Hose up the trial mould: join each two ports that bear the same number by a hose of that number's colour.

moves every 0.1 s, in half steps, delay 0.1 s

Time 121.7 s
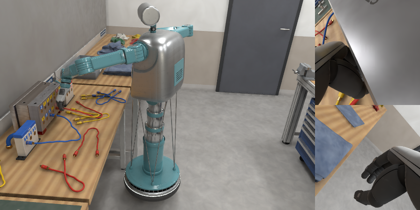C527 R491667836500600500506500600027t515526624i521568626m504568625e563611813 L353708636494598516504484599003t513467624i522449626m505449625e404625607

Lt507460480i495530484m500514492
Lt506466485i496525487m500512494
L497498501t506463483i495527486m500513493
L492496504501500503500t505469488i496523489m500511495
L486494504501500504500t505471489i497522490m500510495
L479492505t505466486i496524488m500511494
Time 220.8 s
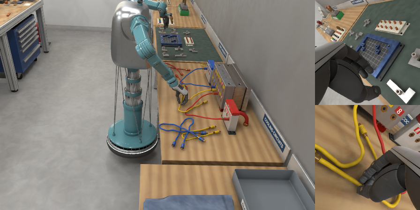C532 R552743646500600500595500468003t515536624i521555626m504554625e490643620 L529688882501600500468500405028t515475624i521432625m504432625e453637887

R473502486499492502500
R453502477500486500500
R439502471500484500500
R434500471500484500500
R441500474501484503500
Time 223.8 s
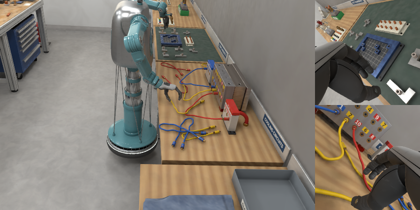C532 R539728637537593494592462486050t515514624i521579625m504580625e470632619 L529688882501600500468500405028t515475624i521432625m504432625e454637887

R500420500e437448514
R503422499
R500434500
R500448500
R502472501
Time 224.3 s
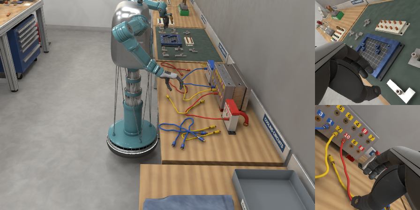C532 R539709637537593494592462486050t515514624i521579625m504580625e457619623 L529688882501600500468500405028t515475624i521432625m504432625e453637887

hold
hold
R500486496500514504500t500501500i500499500m500499500
R500470489502530510500t500507500i500493500m500493500
R508460473504544515500i500492500m500492500
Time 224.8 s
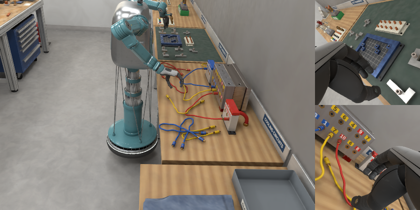C532 R539705636534594492591465477047t515516624i521578625m504578625e457616623 L529688881501600500468500405028t515475624i521432625m504432625e453637887

R518456453507552518500t501510499i500494499m500497499
R520456454509556519500t500501500i500499500m500498500
R514460467512558518500t500503500i500496500m500496500
R505464483514558517500t499502500
R498466495514556517500t500505499m500498499
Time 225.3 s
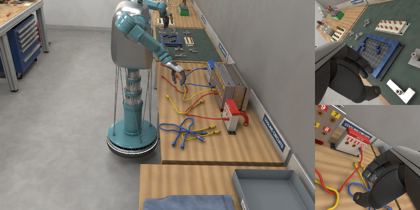C532 R542694627513599489572483433032t515523624i521570625m504570625e463610624 L529688882501600500468500405028t515475624i521432625m504432625e453637887

R485470504515556515500t502521495i499488497m500494498
R475474511517554512500t500501500i500499500m500499500
R475478511514544508500t501510498i500492498m500495499
R481486509510530507500t499490502i500506501m500502501
R489494504505516504500t499493502i500504501
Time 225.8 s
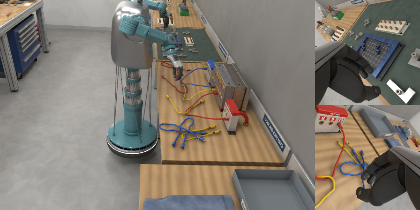C532 R537688629500600499539499408015t516533622i521562624m504566624e466612622 L529688882501600500468500405028t515475624i521432625m504432625e453637887

R496498500502506501500t499492502
hold
R500500500
hold
B500496499
B501489496
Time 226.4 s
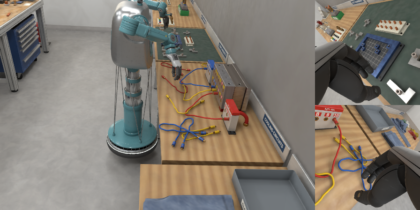C532 R537688629500600500537500407027t515526624i521568625m504568625e466612622 L529688882501600500468500405028t515475624i521432625m504432625e454637887

B502481493
B503473490
B503465487
B503459485
B504453482
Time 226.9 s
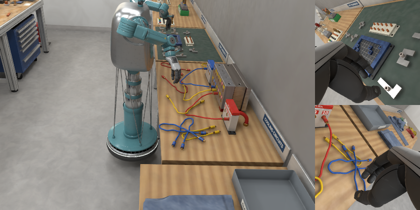C532 R534688613500600500533500406027t515526624i521568625m504568625e462612606 L535688866501600500465500406028t515475624i521432625m504432625e461637871

B505447480
B505442478
B505438477
B505435476
B505432475
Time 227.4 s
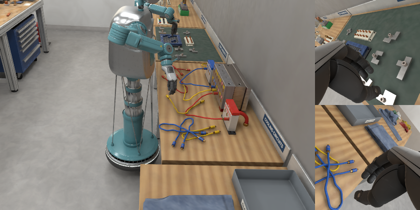C532 R525688577500600500526500403027t515526624i521568625m504568625e453612575 L547688828501600500458500409028t515475624i521432625m504432625e474637839

B505430474
B505429473
B505430473
B505431474
B506433475
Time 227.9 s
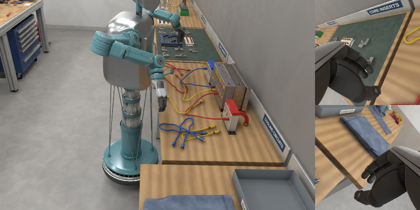C532 R510688533500600500516500401027t515526624i521568625m504568625e438612538 L557688781501600500449500414028t515475624i521432625m504432625e485637799

B506435476
B505439477
B504443479
B504449481
B504455483
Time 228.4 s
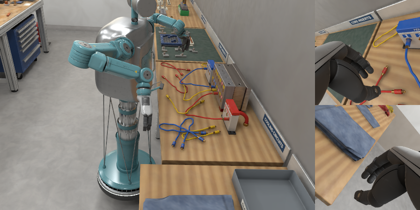C532 R493688496500600500507500400027t515526624i521568625m504568625e423612509 L562688739501600500441500419028t515475624i521432625m504432625e492637765

B503461485
B503467488
B503475491
B502483494
B501491496
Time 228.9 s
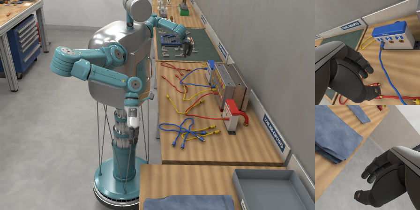C532 R483688477500600500502500400027t515526624i521568625m504568625e414612494 L563688716501600500438500422028t515475624i521432625m504432625e494637747

hold
hold
hold
hold
hold
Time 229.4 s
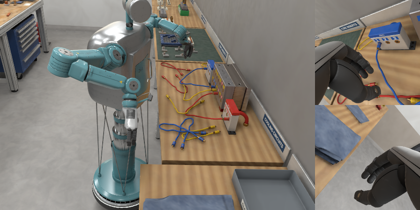C532 R482688476500600500502500400027t515526624i521568625m504568625e414612494 L563688715501600500437500422028t515475624i521432625m504432625e494637747

hold
hold
L507504499500516500500
L513508495500532500500
L511514490498546499500
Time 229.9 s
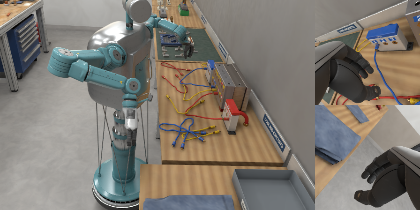C532 R482688476500600500502500400027t515526624i521568625m504568625e414612494 L565689714500600500429500430028t515475624i521432625m504432625e492637747

L506516485499556497500
L499516482499560497500e445502500
L493516477496562498500e444504497
L483518473496562498500
L478518471498562499500
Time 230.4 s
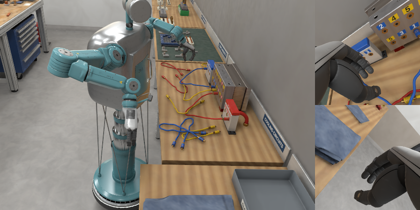C532 R482688476500600500502500400027t515526624i521568625m504568625e414612494 L564693709501600498403500476028t515475624i521432625m504432625e479637746

L472516464498562499500
L470516458496562498500e469486495
L467516455496560500500
L466518454497560501500
L466518452497562501500
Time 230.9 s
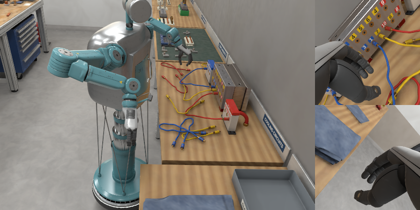C532 R482688476500600500502500400027t515526624i521568625m504568625e414612494 L555698698499600496405500531028t515475624i521432625m504432625e473632745

L469516451497562501500e518480504
L473516457497562501500e527494503
L479518464499562502500
L483518469500562500500
L484518467497562501500
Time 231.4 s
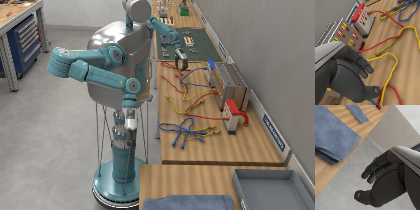C532 R482688476500600500502500400027t515526624i521568625m504568625e414612494 L549702687496600496436501577028t515475624i521432625m504432625e481630746

L482518466497562501500
L484518467499562502500
L484518467499562502500
L484516467499562502500
L482516466499562502500
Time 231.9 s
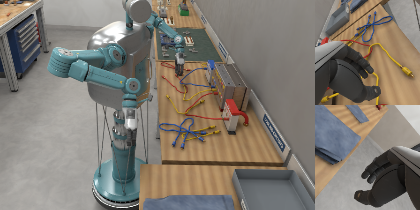C532 R482688476500600500502500400027t515526624i521568625m504568625e414612494 L544707679493600498487501599028t515475624i521432625m504432625e497633746

L482518466499562502500
L482518466499562502500
L484516467501562503500
L484516467501560503500
L484516467502560501500
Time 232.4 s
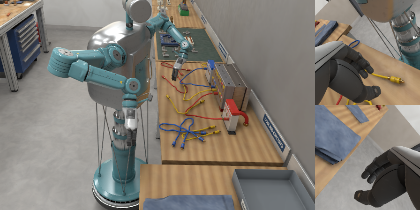C532 R482688476500600500502500400027t515526624i521568625m504568625e414612494 L539712670491600503542502591028t515475624i521432625m504432625e517637741

L483516469500556500500
L486514472499550502500e564512463
L487512475501544503500e561506461
L488512477502544501500
L486512476502544501500
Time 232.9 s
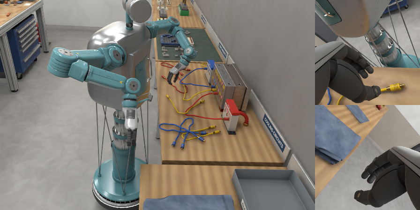C532 R482688476500600500502500400027t515526624i521568625m504568625e414612494 L536715663492599507578502562028t515475624i521432625m504432625e534641731

L486512476500542500500
L490510478500536500500
L492508483502528501500
L495504491500516500500
L497502497500506500500
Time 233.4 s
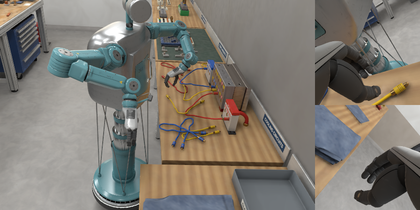C532 R482688476500600500502500400027t515526624i521568625m504568625e414612494 L533718658494599510593502537028t515475624i521432625m504432625e543643722

hold
hold
L499528508498498499500
L497558516496498498500
L496568518
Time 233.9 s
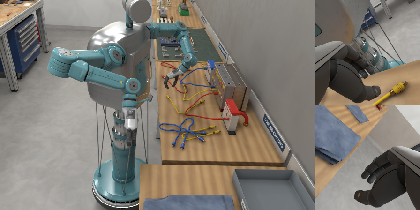C532 R482688476500600500502500400027t515526624i521568625m504568625e414612494 L533723659495599509593502538028t515475624i521432625m504432625e543645722

L496564514
L497562507
L496560505e509518484
L498556505
L498548504t500497500i500503500m500502500
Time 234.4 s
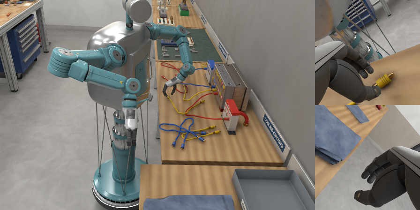C532 R482688476500600500502500400027t515526624i521568625m504568625e414612494 L532740662495599509593502538028t515475624i521432625m504432625e544651719

L497532503t500495500i500505500m500504500
hold
L502504501t500496500i500505500m500504500
L502506501500498500500t500496500i500505500m500504500
L502508501t500496500i500505500
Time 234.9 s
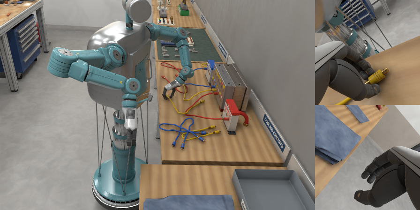C532 R482688476500600500502500400027t515526624i521568625m504568625e414612494 L532744662495600508593502538018t515471624i521438625m504437625e544653718

L499510502t500496500i500505500m500504501
Lt500501500i500500499m500504501
hold
L501512503m500504500
Li500499500m500504500
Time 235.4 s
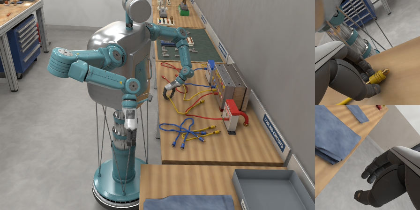C532 R482688476500600500502500400027t515526624i521568625m504568625e414612494 L531744662495600508592502538017t516472624i521440625m504441625e544653718

Lt499500500i500495501m500493501
Lt499504500i500492501m500487501
Lm500485500
Lt499506501m499486501
Lt499507501m499489501
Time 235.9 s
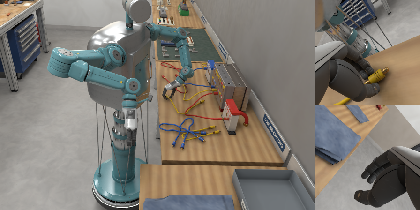C532 R482688476500600500502500400027t515526624i521568625m504568625e414612494 L532744662495600508592501538024t516471623i521433625m504431624e544653718

Lt499508501i500498500
L499506502i500498500m500495502
L499494502t499505501i500499500m500494502
L502478501t500497500i500504499m500499501
L505462493t501486497i500509498m500504499
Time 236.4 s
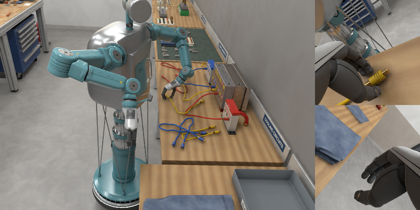C532 R482688476500600500502500400027t515526624i521568625m504568625e414612494 L532742662495600508592502538032t515475624i521432625m504424626e544653718

L506454485t502478494i499513496m501509498
L506458481t500504501i500496501m500501500
L508468482i500493502m500500501
L506484487i501491502m500501501
hold
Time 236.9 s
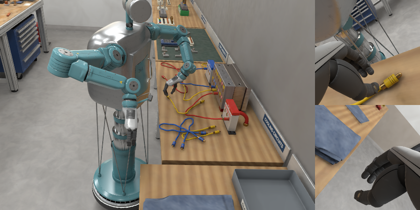C532 R482688476500600500502500400027t515526624i521568625m504568625e414612494 L533733658495599508592502538027t515472624i521433625m504429625e545650718

hold
hold
L500494500
L500490500
hold
hold
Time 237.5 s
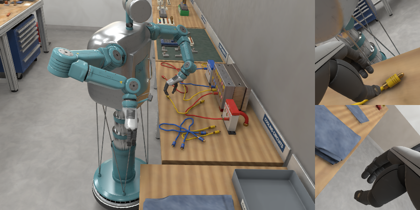C532 R482688476500600500502500400027t515526624i521568625m504568625e414612494 L533732658495600508592502538028t515474624i521432625m504431625e545649719

hold
L497518512
L494536519
L494542519
L496538514e503508493
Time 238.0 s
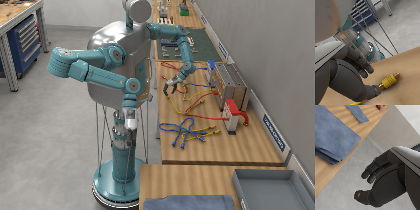C532 R482688476500600500502500400027t515526624i521568625m504568625e414612494 L533736660495599508592502538028t515474624i521432625m504431625e544651719

L498536510e504510491
L498530505
L498518504
hold
hold
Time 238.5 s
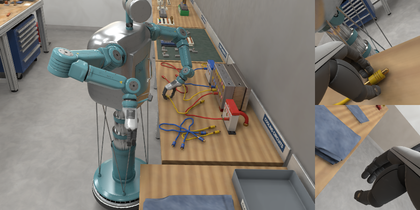C532 R482688476500600500502500400027t515526624i521568625m504568625e414612494 L532743662495600508592502538028t515474624i521432625m504431625e544653718

Lt500497500i500501500m500502500
L500502500t500494500i500504500m500504500
Lm500504500
Lt500495500i500504500m500504500
Lt500495500i500504500m500504500
Lt500495500m500504501
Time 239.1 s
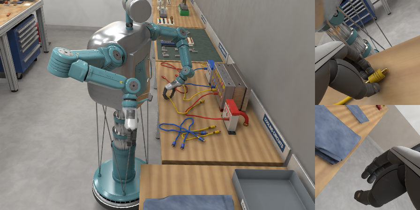C532 R482688476500600500502500400027t515526624i521568625m504568625e414612494 L532743662495600508592502538017t516469625i521437625m504436625e544653718

Lt500495499i500504500m500504500
Lt500500499i500499500m500505500
Lm500505500
Lt500498499i500502499m500499500
L502504501t501482495i499511497m500503498
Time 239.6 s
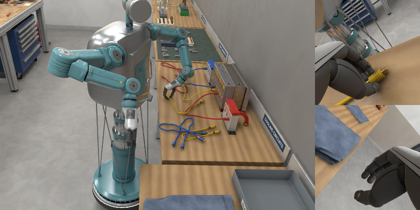C532 R482688476500600500502500400027t515526624i521568625m504568625e414612494 L532743662495600508592502538015t516469624i521437625m504441625e544653718

Lt503467487i499520493m500507496
Lt505460479i498526488m500512494
Lt505462480m501513494
L500504500
L500506500
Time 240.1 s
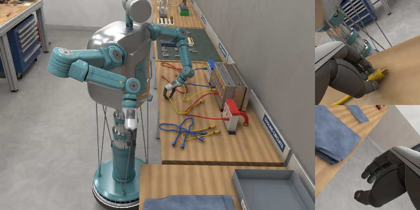C532 R482688476500600500502500400027t515526624i521568625m504568625e414612494 L532744662495600508592502538010t515464624i523439625m505440625e544653718

L499508502
hold
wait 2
L504484502
L508462501
L513444499
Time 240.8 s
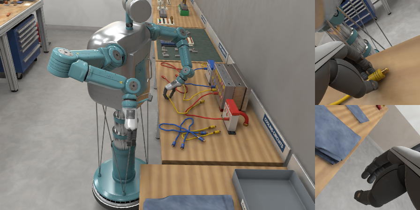C532 R482688476500600500502500400027t515526624i521568625m504568625e414612494 L533741662495600508592502538010t515464624i524439625m505440625e543652719

L517434501
L524422500
L531412498502498501500
L532406497504492500500e497458512
L531402494506482501500
